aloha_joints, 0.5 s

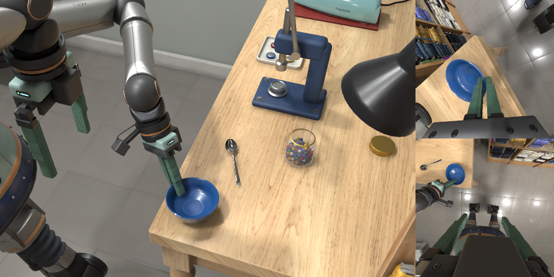R joints 132 10 -93 84 -49 98 -103, 347 8 325, 0 0 -100, 0 -100 0, 80. L joints 73 63 -85 125 64 -68 128, 424 204 27, 35 -17 -92, -82 42 -39, 6. Torso joints 337. Camera 680 -347 792, -23 66 -71, 94 33 0
[1.271, 1.101, -1.482, 2.182, 1.114, -1.183, 2.236, 0.08, 2.306, 0.169, -1.618, 1.474, -0.855, 1.711, -1.802, 1.00, 0.337]

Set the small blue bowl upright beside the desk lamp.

[1.358, 1.114, -1.486, 2.200, 1.197, -1.217, 2.230, 0.00, 2.307, 0.168, -1.617, 1.471, -0.854, 1.714, -1.803, 1.00, 0.336]
